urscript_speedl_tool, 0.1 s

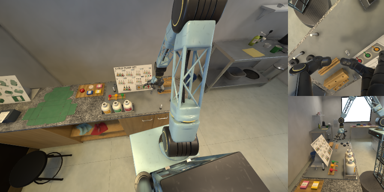R 123 751 614, -1 100 0, -79 0 61, 23, tips 0 -25 158, 30 125 157, 0 22 160, -30 125 157. Base. Camera 941, 0 81 58, 100 0 0

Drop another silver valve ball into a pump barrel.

speedl(in_tool([-0.264, -0.021, 0.022, -0.02, 0.02, 0.07]), a=5)
rq_move(216)
set_thumb([0.000, 0.000, 0.000])
set_index([0.000, 0.000, 0.000])
set_middle([0.000, 0.000, 0.000])
set_ring([0.000, 0.000, 0.000])
set_base([0.000, 0.000, 0.00])
